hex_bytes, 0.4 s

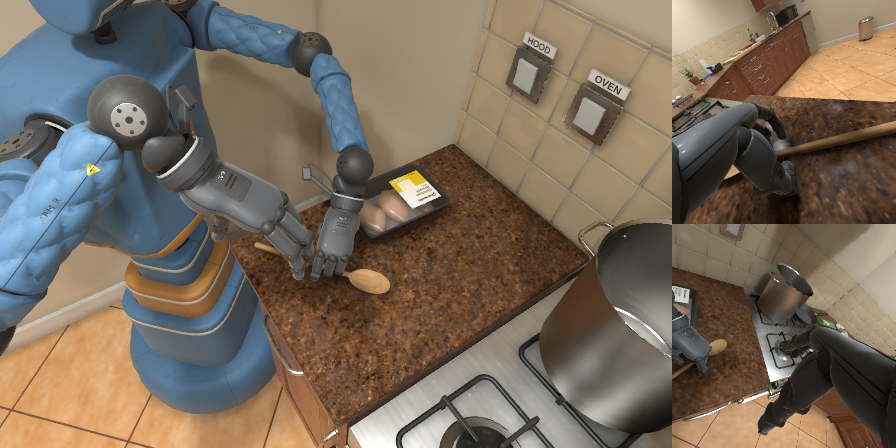R -94 463 356, 0 100 0, 97 0 -23, 96, tips 17 -13 122, 29 106 123, 6 107 125, -18 107 121. L -27 770 523, -21 97 -8, 9 10 99, 20, tips 17 -21 108, 26 -71 109, 6 -43 72, -13 -41 63. Camera 774, 0 77 64, 100 0 0

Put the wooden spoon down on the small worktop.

8008008008008008000008008008008008008008008008008008008008217EC75A800800800CCC8008008008008008008007FE80C801804810
